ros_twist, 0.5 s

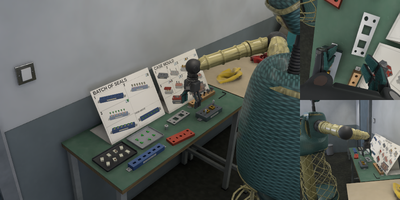R 499 -505 96, -1 0 -100, 92 -38 -1, 81. Base. Camera 171 1103 1058, 29 -81 -50, -94 -34 0

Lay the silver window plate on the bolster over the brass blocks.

twist: {linear: {x: 0.097, y: 0.074, z: -0.073}, angular: {x: 0.00, y: 0.01, z: 0.04}}
gripper: {position: 0.084}
cmd_vel: {linear: {x: 0.000, y: 0.000}, angular: {z: 0.000}}
